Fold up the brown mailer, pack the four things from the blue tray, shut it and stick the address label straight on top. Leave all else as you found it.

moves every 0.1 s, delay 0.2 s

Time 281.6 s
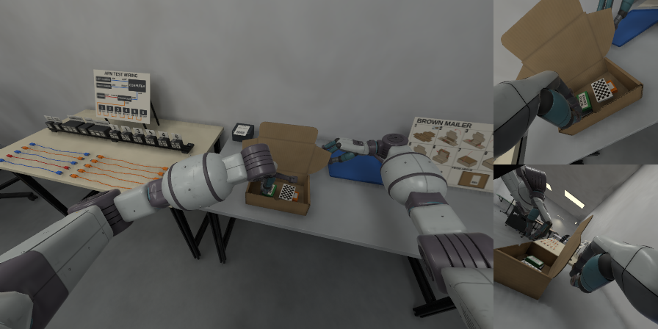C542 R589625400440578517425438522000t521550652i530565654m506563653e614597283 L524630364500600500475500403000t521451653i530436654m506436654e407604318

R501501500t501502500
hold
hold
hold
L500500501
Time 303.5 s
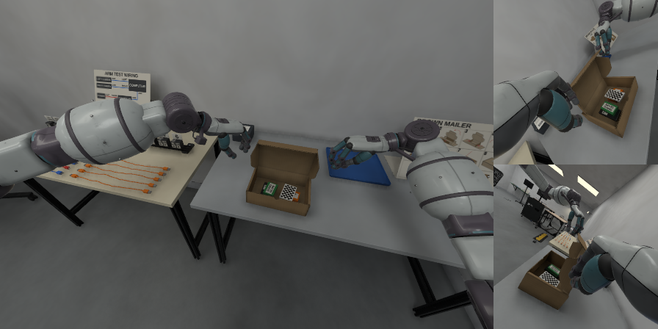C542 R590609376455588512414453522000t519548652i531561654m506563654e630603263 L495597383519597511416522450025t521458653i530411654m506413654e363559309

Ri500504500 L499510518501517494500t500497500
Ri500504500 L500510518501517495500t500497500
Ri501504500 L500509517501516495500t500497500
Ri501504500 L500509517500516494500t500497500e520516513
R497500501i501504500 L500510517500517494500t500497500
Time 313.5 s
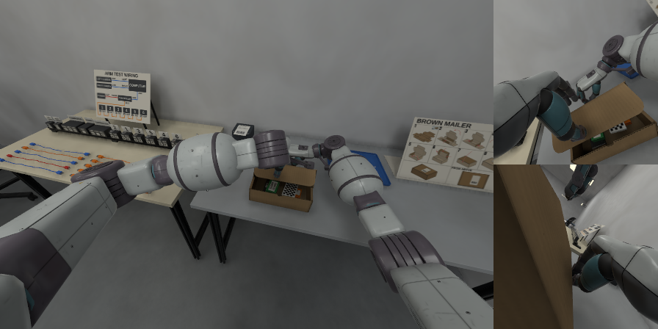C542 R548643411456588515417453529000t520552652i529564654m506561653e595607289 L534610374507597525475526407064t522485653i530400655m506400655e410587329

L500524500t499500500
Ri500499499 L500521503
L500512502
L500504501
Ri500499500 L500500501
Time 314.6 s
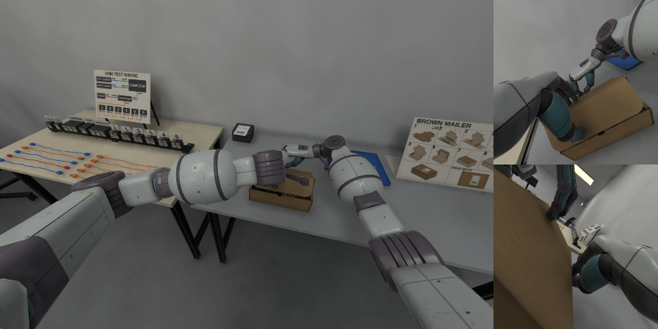C542 R547643411456588515417453529000t520552651i531563654m506562653e595607289 L534620373507597525475526407065t521485654i530400655m506400655e409592326

Rt501498501i499500500m500501501
Rt500499500
L500501501
Ri500499500 L501507505t500499499e501498501
L502513510
R500501500t501501500 L503515514
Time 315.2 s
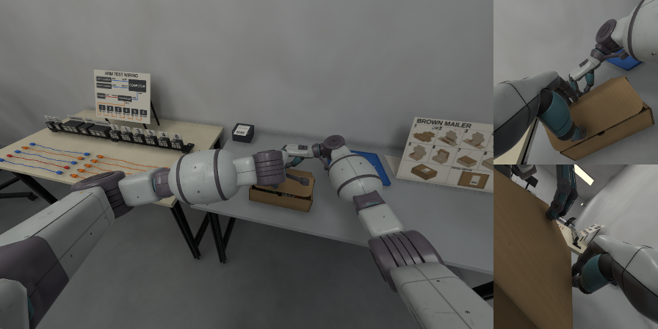C542 R547643411456588515417453529000t520549652i530564655m506563654e595607289 L535620374507597525475526407065t521485654i530400655m506400655e409592327

Ri500499499 L504513516t499498500
L504512515500500500500
L503511512499500500500t500496500
L502512507497500501500t500495500
Ri500499500 L500512503494500501500t500497500i500498500m500498500
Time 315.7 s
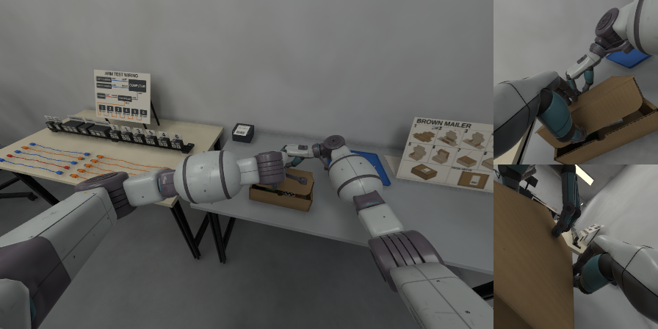C542 R547643411456588515417453529000t520549652i530564654m506563654e595607289 L536627381506597524475524406067t521487653i530400655m506399655e411594326

L500510499493500502500i500497500m500497500
L499507497493500502500i500497500e503496503
L499505496493500502500t500499500i500495500m499496501
L498505496493500501500t501498500m499499501
L498505496493500501500t501501501i500494500m499497501
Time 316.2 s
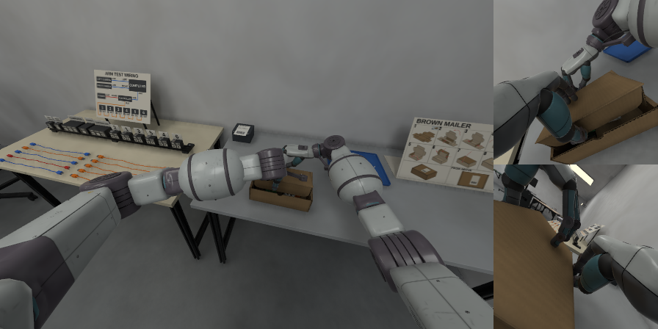C542 R547643412456588515417453529000t520549652i530564655m506563654e595606289 L536630380504599516475516405074t521489653i530396655m506394654e413593328

Rt501502500i500498500 L498504496493500501500t501498501m500499501
Ri500498499 L498504495494500501500t501501501i500496500m500497501
L498505495495499501500t500502500i500499500
L498504494496499501500t500507500i500496500m500495500
L498503494496500501500t500505499i500498500m500498499
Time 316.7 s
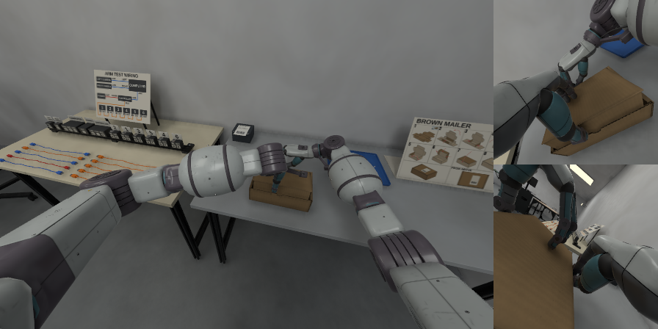C542 R547643411456588515417453529000t520550652i530564655m506563654e595607289 L535631377502600507474507404085t522493654i530389655m506386655e413593328

L499505494t500507499i500495500m500496499
R500500501 L499508495497500501500
R501500506 L499512496496500501500
R502500510 L500513498
R502500509 L500510499m499503501
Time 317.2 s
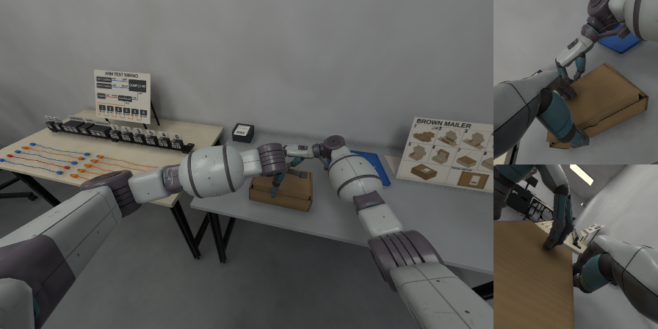C542 R547643412456588515417453529000t520550652i530564654m506563654e594606290 L535633375501600503474503403099t522501653i530384655m506379654e413593327

L500504499498500500500m500504501
L500491499m500505502e501492505
L500477499498500501500
L500476500
Lm500500499
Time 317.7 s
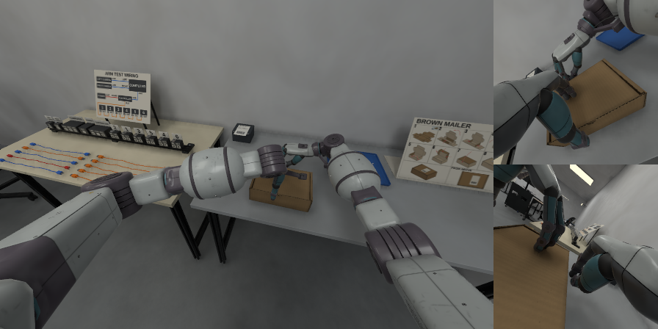C542 R548643414456588515417453529000t520550652i530564654m506563654e593604292 L535631374500600501474501403098t522501653i530383655m506383655e414591328

hold
L500500501
hold
hold
R502498507 L494487512t500495500i500503500m500504500
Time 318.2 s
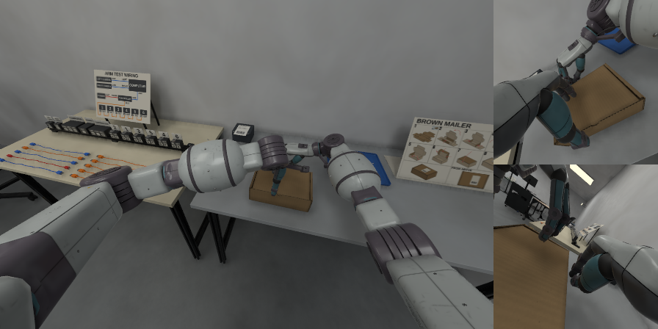C542 R548643414456588515417453529000t520550652i530564654m506563654e593604292 L535628374500600500474500403098t522501653i530383655m506383654e414590329

R504492513 L486476525501499499500t500492500i500506500m500507500
R502474512500501498500t501498500i499502500m500504500 L479479536507497496500t500489500i500509500m500510500
R502460504498502494500t501491501i500511501m500510501 L474494541512496494500t500489500i500510500m500510500e474496491
R509455491497502490500t501487501i500511500m500515500 L472499543515495493500t500489500i500511500m500511500e471500488
R518461480496502488500t501488501i500513500m500513500e536493487 L472499544516495493500t500489500i500511500m500511500e473504486
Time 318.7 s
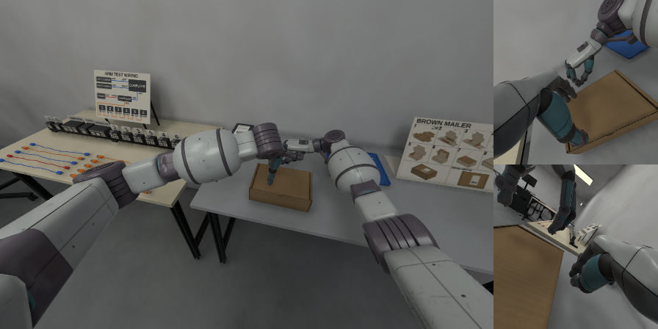C542 R549636418457589515416455530000t520549652i530566655m506565654e594598295 L529621386503600506477507403080t522492653i530391655m506392654e407587328

R527480469494503488500t500493500e541499479 L473503543517495493500t500489500i500511500m500511500e476508485
R532492464494503488500 L473502545517495492500t500491500i500511500m500511500
R534502461494503488500 L473502545517495492500t499491500i500511500m500511500
R533503461494503488500 L473502545517495492500t499492500i500505500m500505500
R532503461494503488500 L473502545517495492500t500497500i500505500m500505500e491513487
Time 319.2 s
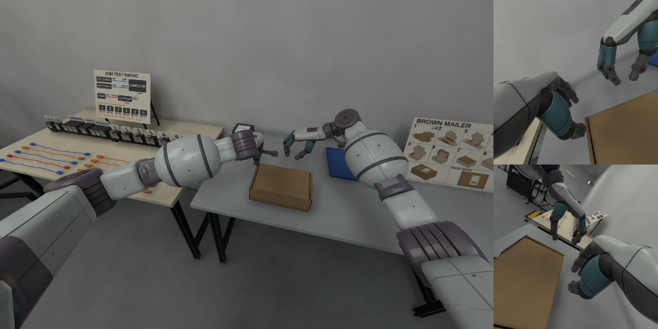C542 R562623405479597509410477538024t521536653i530580655m506580654e613597284 L515620411514593534488536407047t522476653i530409655m506409654e396590322

R532503463494502488500 L473503545517494492500t500498500e495513489
R528504468496501493500 L473502545517494492500t500501500i500501500m500499500
R523503475 L474504545517495492500t501494499i500505499m500502499
R514502485499500500500 L474503546518495492500t500499500i500501500m500501500
L474504546517495493500m500500501e517523493
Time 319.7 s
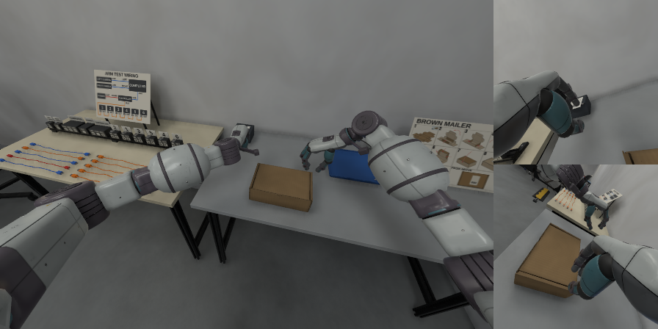C542 R579624385497600503410496543024t521536653i530580655m506580654e628598270 L500620438522575562505563423035t521470653i530415655m506414654e394597316

L476508546516495493500t500494499i500504499m500502500e523522497
L479512546514495494500t500500501i500499500m500501500e530521501
L490523538509497496500m500501500e534518504
L499526530t500502501m500499500e532511506
L502519516
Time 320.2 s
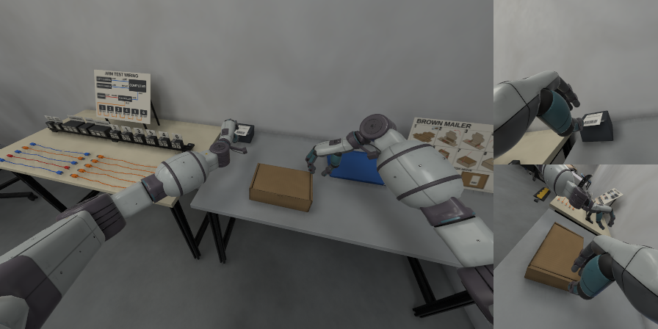C542 R580625383497600502410497543024t521536653i530580655m506580654e629598269 L489624462524556580518578440031t521468653i530417654m506416654e407607315

hold
hold
hold
L501501500
hold
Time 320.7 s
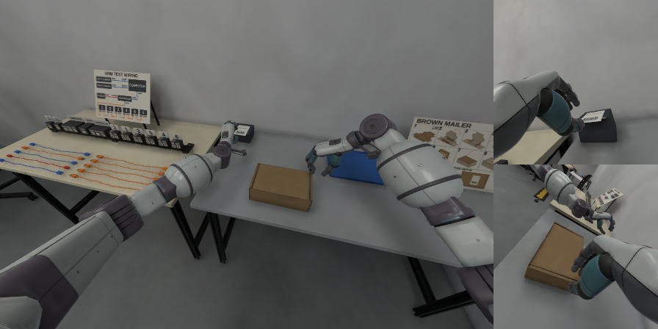C542 R580624383497600502410497543024t521536653i530580655m506580654e629598269 L489629467524555580519579441032t521468654i530416655m506416654e412608317

R501501500
hold
hold
hold
L502509506
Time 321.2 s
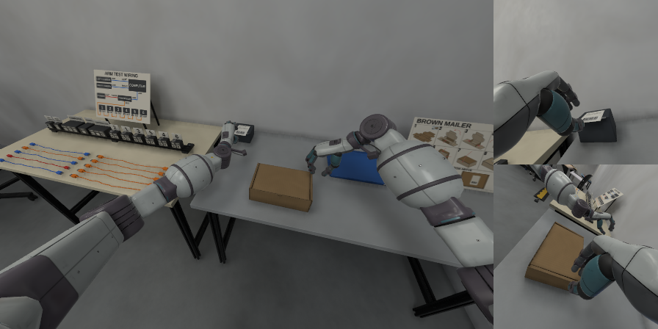C542 R580625383497600502410497543024t521536653i530580655m506580654e629598269 L489629467524555580519579441032t521468654i530416655m506416654e412608317

L505518511
L507523515500499500500
L507520517
L507513520
L506507522
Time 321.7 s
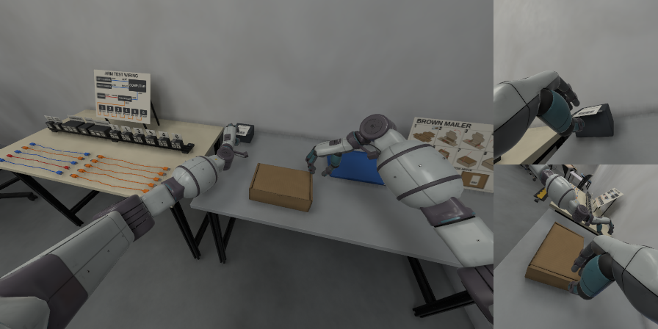C542 R580625383497600502410497543024t521536653i530580655m506580654e629598269 L492637472523555580519579441032t521468654i530416655m506416654e422610319

L506503522
L505501520
L504500513
hold
hold
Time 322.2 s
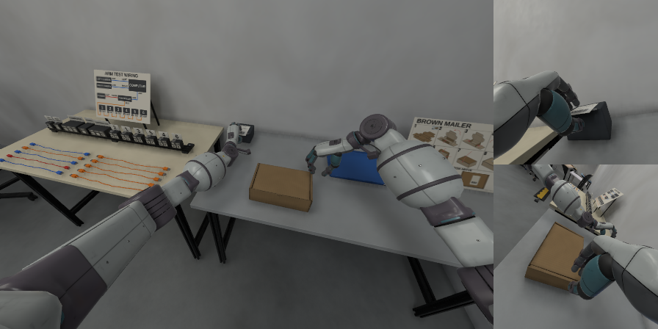C542 R580625383497600502410497543024t521536653i530580655m506580654e629598269 L495639483523555581519579441032t521468654i530416655m506416654e435605325

Lt500497500i500501500m500501500
Lt500494500i500505500m500505500
Lt500494500
L500500500t500494500i500505500m500505500
Lt500495500i500505500m500505500
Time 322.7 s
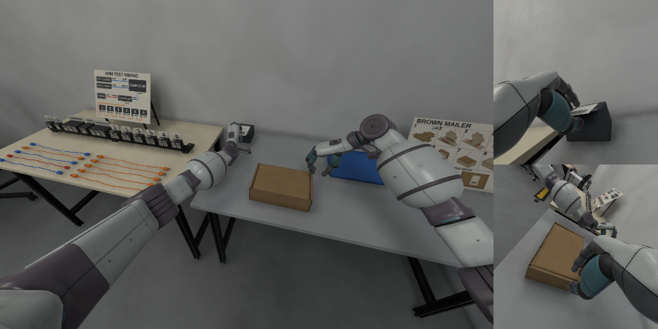C542 R580625383497600502410497543024t521536653i530580655m506580654e629598269 L495639483523555581519579441023t522463654i530419655m506420654e436605325

Lt500495500i500505500m500505500
Lt500495500i500505500m500501500
Lt500495500i500505500m500499500
Lt500494500i500505500
Lt500494500i500505500
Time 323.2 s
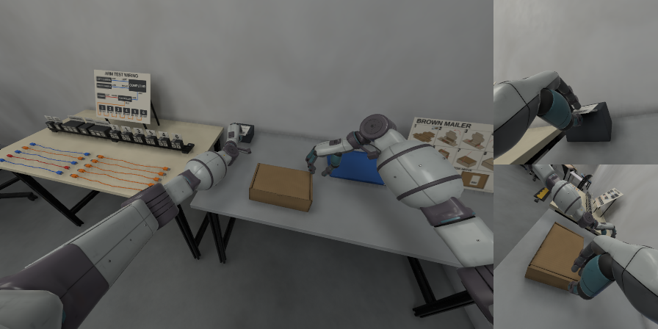C542 R580625383497600502410497543024t521536653i530580655m506580654e629598269 L495639483523555581519579441010t522455654i530428655m506422655e435605325

Lt500494500i500505500
Li500506500
Lt500497498i500503499m500503499
Lt500493496i500505497m500504498
Lt500489495i499507496m500505498
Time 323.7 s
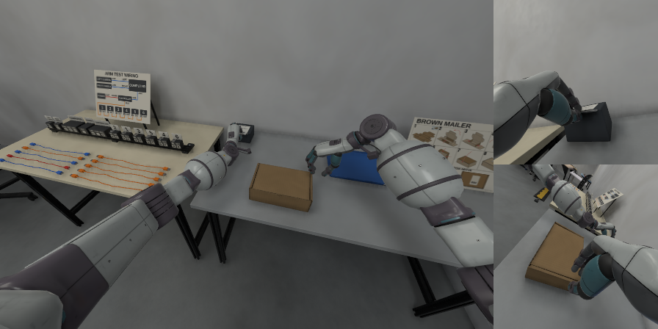C542 R580625383497600502410497543024t521536653i530580655m506580654e629598269 L495639483523554581519579441003t522450654i530432655m506422655e435605325

hold
hold
L499502499500500500500i500508497
hold
hold
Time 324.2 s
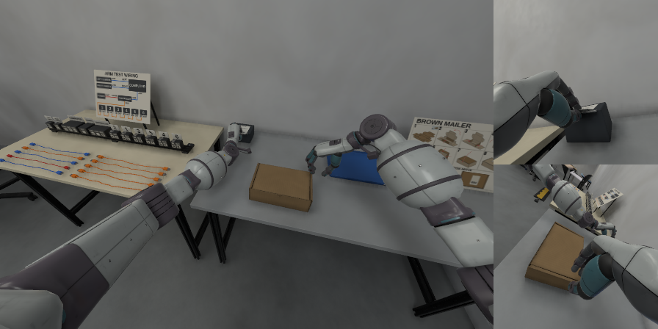C542 R580625383497600502410497543024t521536653i530580655m506580654e629598269 L495639483523554581519579442001t522448652i530432654m506422654e436605325

hold
L500497502e499495503
L501491505
L501484507t501492498
L501480507
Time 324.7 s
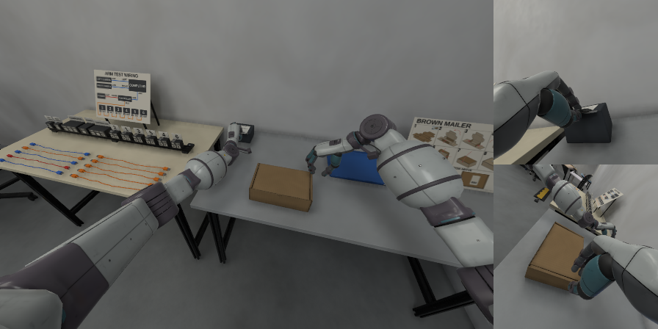C542 R580625383497600502410497543024t521536653i530580655m506580654e629598269 L495637484523554581519579442000t522448652i530433654m506424654e436604326

L501470508i500503499
L501462506t503486496
L501455499t503485495
L499457493i499504499e478493501
L499477495t502492497i499507498m500502500e485494501
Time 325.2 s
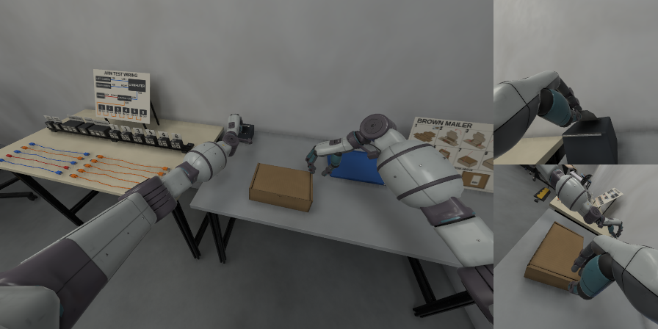C542 R580625383497600502410496543024t521536653i530580655m506580654e629598269 L496622486523554581519579442000t521448653i530435653m506426653e432600328

Le495497501
L501503502t502493498
Lt502495499i500504498m500500499
hold
hold
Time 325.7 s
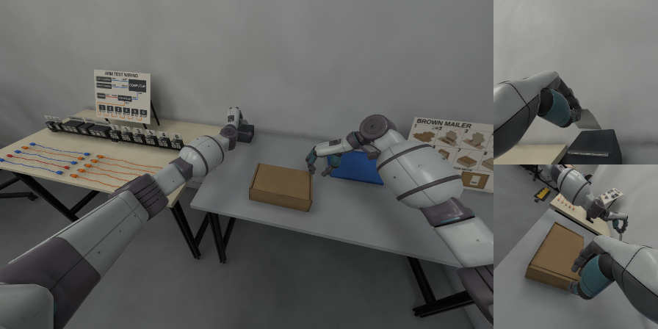C542 R580625383497600502410497543024t521536653i530580655m506580654e629598269 L495616485523554581519579441000t520449653i530435653m506426653e428599328

L499499499i500505498m500501500
L499499500
L499499500
hold
hold
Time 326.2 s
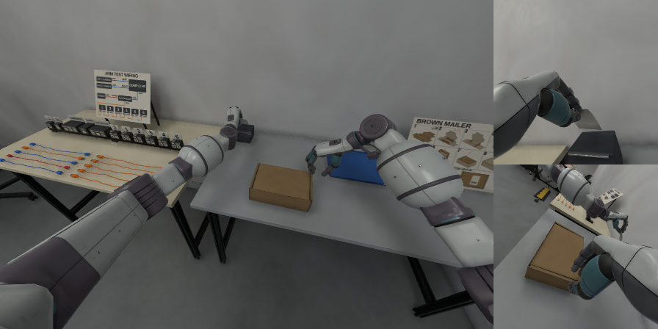C542 R580625383497600502410497543024t521536653i530580655m506580654e629598269 L495616485523554581519579442000t520449653i530435653m506426653e428599328

L509497482
L517493465
L521492457e477513486
L521489458t502493498i499507498e480509488
L522491457t502492497i499507497m500502499e484509489
L522493457i499508497e487510489
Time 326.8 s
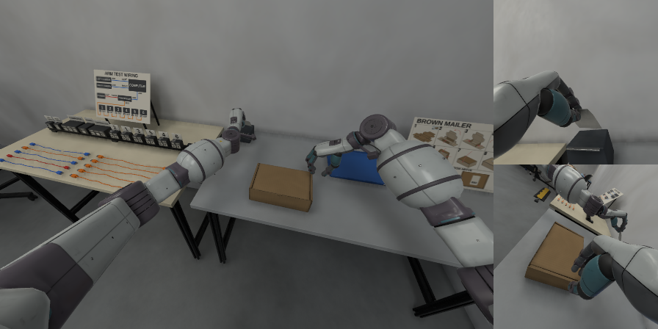C542 R581625383497600502410496543024t521536653i530580655m506580654e629598269 L502613471523554581519579442000t520449653i530435653m506426653e420604323

L522492458t503491498i500508497e490510490
L522492458t503491497e493509490
L522492457e495509491
L522494457e497510491
L522497457e499511491
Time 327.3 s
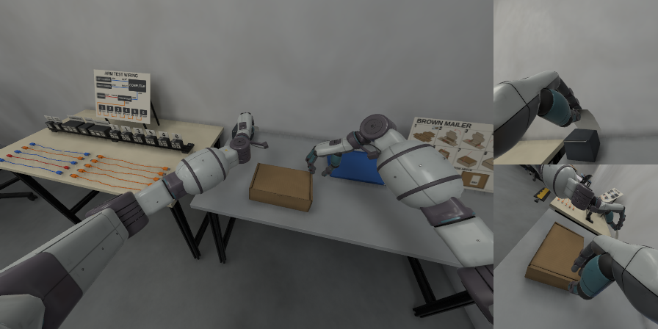C542 R581625383497600502410496543024t521536653i530580655m506580654e629598269 L513608449523554581519579442000t520449653i530436654m506426653e414609317

L523497457e502511491
L523499457e504513491
L523502457e506514491
L523504457e508514490
L522504458e510514490
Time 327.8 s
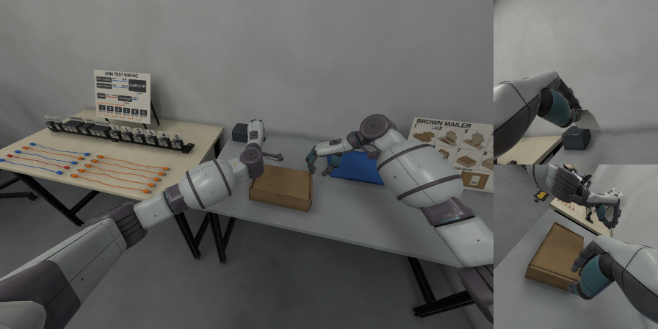C542 R580625383497600502410497543024t521536653i530580655m506580654e629598269 L525607424523554581519579442000t520449653i530436653m506426653e415615312

L522507457e511515489
R500501500 L523508457e513516489
L523507457e514515489
L523507458e515515489
L523508458e516516488
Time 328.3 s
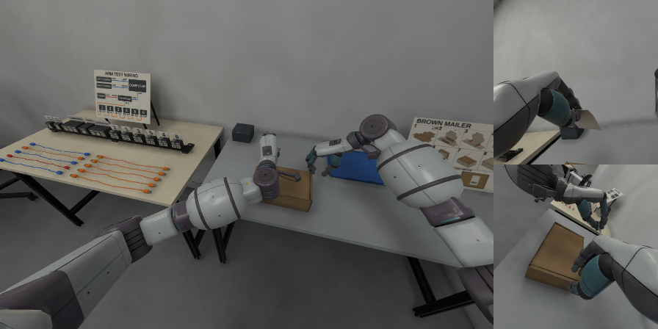C542 R581625383497600502410497543024t521536653i530580655m506580654e629598269 L535609404523554581519579442000t520449653i530436653m506426653e420623306

L521507460e517515488
L519506465e515513490
L514504474e512509492
L508503486e507505496
L502501496t502495499i499505498m500500501
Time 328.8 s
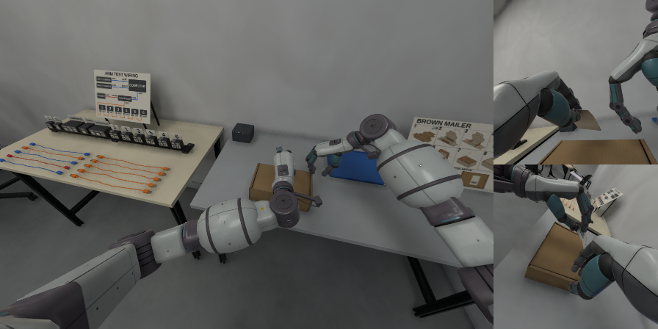C542 R581625383497600502410497543024t521536653i530580655m506580654e629598269 L546613383523554581519579442000t520449653i530436653m506426653e427630301

L500501500
hold
Lt502495499i500503499
Lt502496499i500502499
L501501500
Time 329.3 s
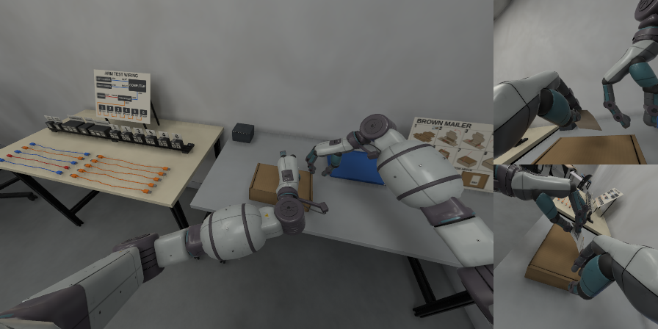C542 R581625383497600502410497543024t521536653i530580655m506580654e629598269 L547613381523554581519579442000t520450653i529436653m506426654e428630300

L501502501i500504498
Lt502495498i500505498m500501499
Lt502494498i500506498
hold
hold
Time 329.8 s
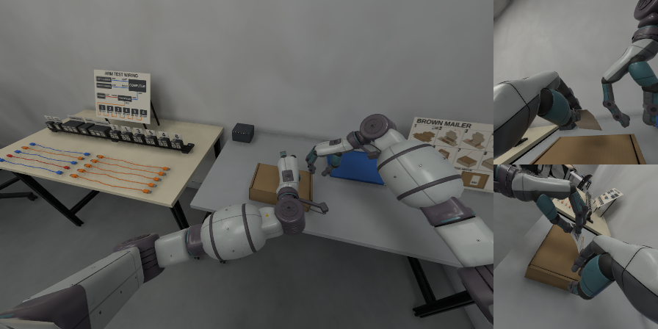C542 R581625383497600502410497543024t521536653i530580655m506580654e629598269 L547614381523554581519579442000t520449653i530436653m506426653e428630300

L500506498499498497500
L500512496498496494500
L500515494498494493500
L499514495499494493500
L500514497e505506493
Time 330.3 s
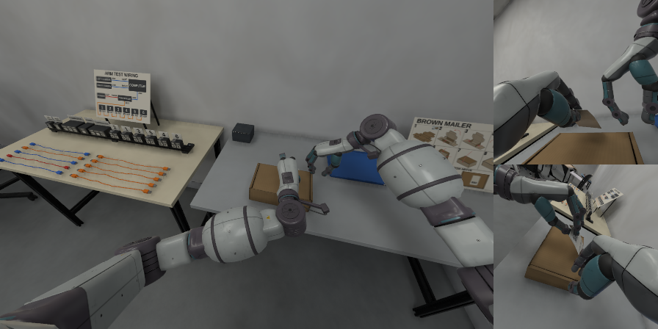C542 R581625383497600502410497543024t521536653i530580655m506580654e629598269 L547617380523555581526576441000t520449653i530436654m506426653e431634297

L500512499e501501497
L499511498e499501497
L499512496499500500500e498503495
L499513496e498504495
L499513496e498503495
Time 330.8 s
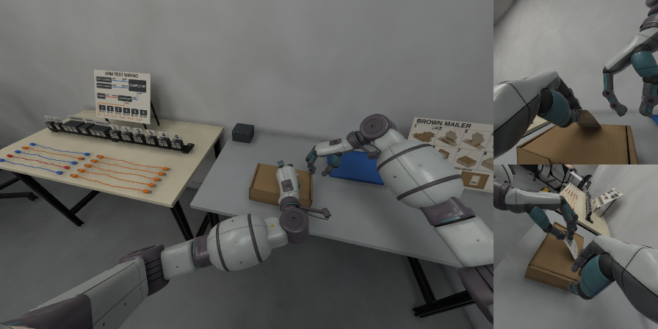C542 R581625383497600502410497543024t521536653i530580655m506580654e629598269 L547624378522555581532574441000t520449653i530436654m506426653e432636293

L499514496e497503495
L499513497e498503495
L499509498e499502497
hold
hold
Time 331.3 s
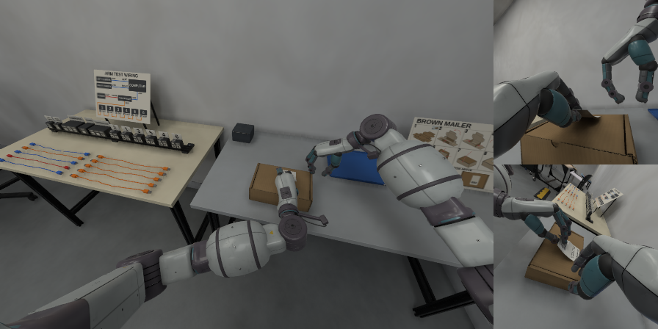C542 R581625383497600502410497543024t521536653i530580655m506580654e629598269 L546630377522555581532574441000t520449653i530436654m506426653e431637291

hold
R486503506t500497500i500503500m500503500 Lt501497499i500503499
R471507511 Lt501500500i500501500m500501500
R462509514 Lt500501500i500499500m500499500
R464508514
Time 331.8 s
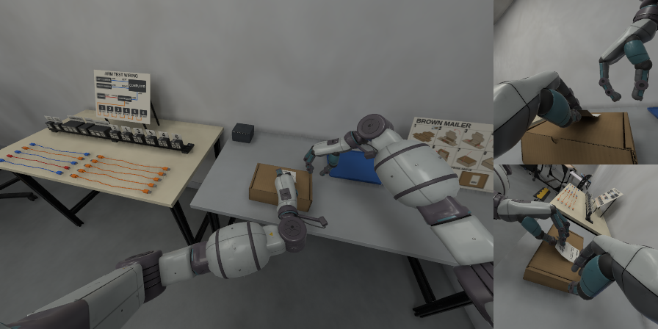C542 R575626386497600502410496543028t521534653i530582655m506582654e626599272 L546631377522555581532574441000t520450653i530436654m506426653e430637291

R465507514e481500517 Lt500501500i500498500m500498500
R465507513 Lt500501500i500498500m500498500
R467507512500500500500 Lt500506500i500494500m500495500
R471507511 Lt501513500i500490501m500492501
R483503507 Lt502514500i500490501
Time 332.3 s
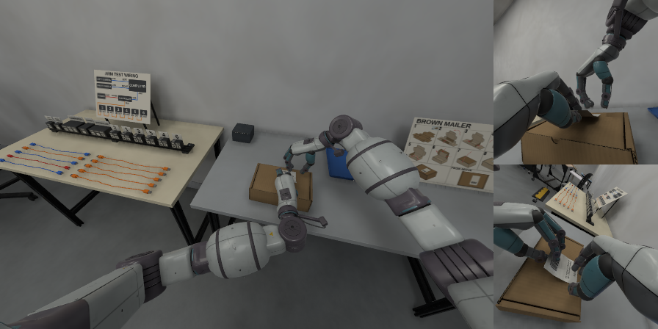C542 R556630393497600501410497543030t521533653i530583655m506583655e615600281 L546631377522555581532574441004t520453653i530432654m505423653e431637291

R494502502 Lt502511500m500497501
R501507499 Lt502507499i500497500
R501512499 Lm500502500
R500515500 Lt501501500m500503500
R499514501 Lt501499501
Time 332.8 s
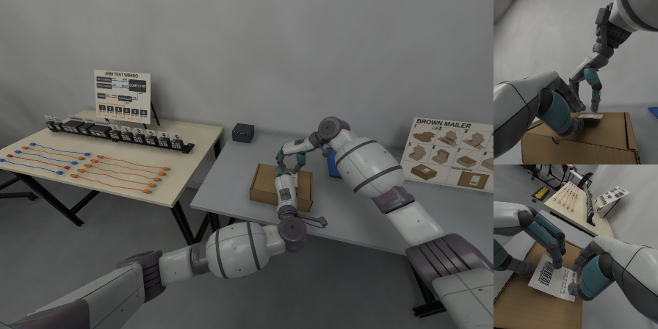C542 R552634395497600501410497543030t521533653i530583655m506583655e612601282 L546631377522555581532574441027t522468652i530422654m505417655e430637291

R500511500 Lt501498501m500503500
R500511500 Lt500497500
Lt500496500
hold
Lt499497500
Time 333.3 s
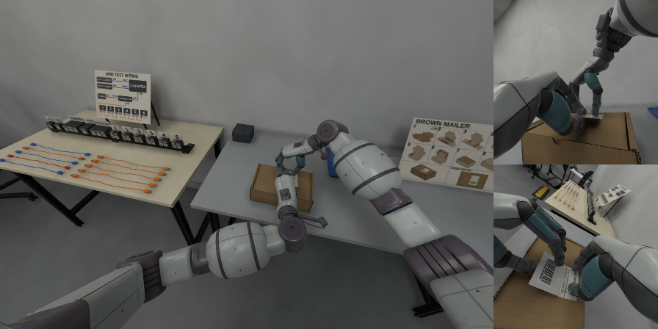C542 R552635395498600501410498543030t521533653i530583655m506583655e612602283 L546631377522555581532574441022t522464653i530422654m506421654e431638292

Lt499497500
hold
Rt500499501
L500501503t498499500
L500501504
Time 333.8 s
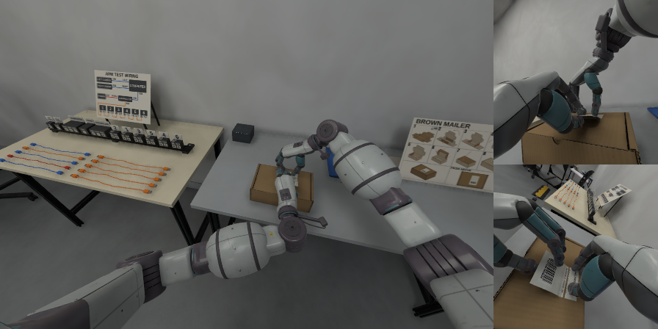C542 R552635395498600501410498543030t521533653i530583655m506583655e611602283 L546631377522555581532574441019t523462653i530422654m506421654e431638292

hold
Lt499500500
Lt500501500
hold
L500501500
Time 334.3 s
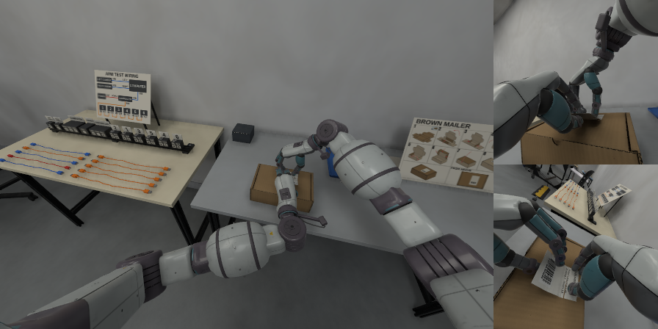C542 R552635395498600501410498543030t521533653i530583655m506583655e612602283 L546631377522555581532574441019t521462653i530422654m506421654e431637292

L499501496
L498501493
L498501492
L498501493
L498501493
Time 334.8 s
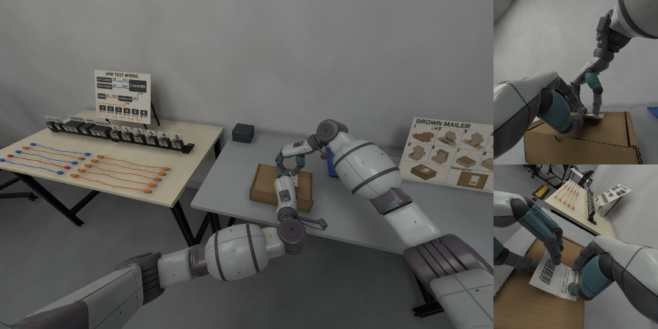C542 R552635395498600501410498543030t521533653i530583655m506583655e612602283 L545631374522555581532574441020t521462653i530422654m506421654e430638290

L495499485e494503495
L490496470e488505489
R500509498t500499501 L482491462e480504485
R499507495 L471484467e471500486
R497505491 L463480477e464495490
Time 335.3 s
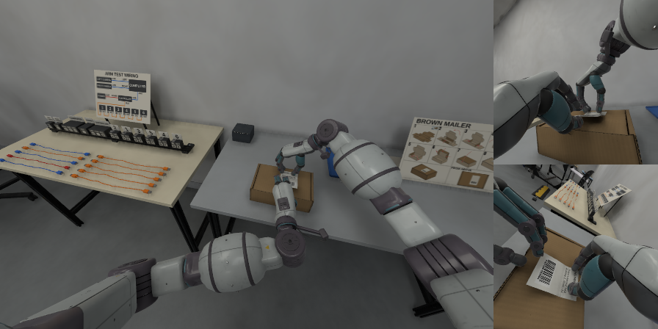C542 R552635395498600501410498543029t521533653i530583655m506583655e612602283 L541629362522555581532574441020t521462653i530422654m506422654e424640285

R496505486 L457479486e459490493
R496505483t504498500 L457479492e459487495
R496505482t505497500 L461480495e463487496
R496505482 L471485497e473490497
R496504483 L486493499e487495499
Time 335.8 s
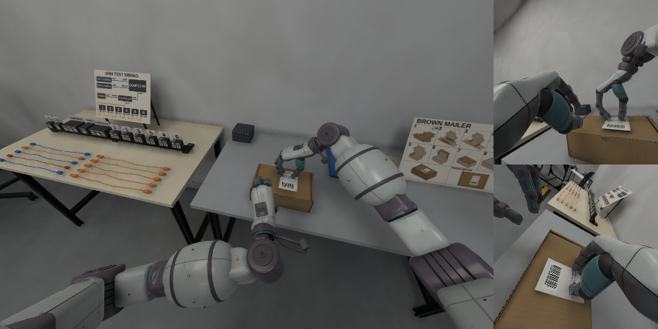C542 R550635387498600501410497543030t520533653i530583655m506583655e615604278 L518617353523555581532574441020t521462653i530422654m506422654e404635281

R496504483t503498501 Le498498500
R496504483
R496504483 L500501500
R495504483
R496504486t502499500
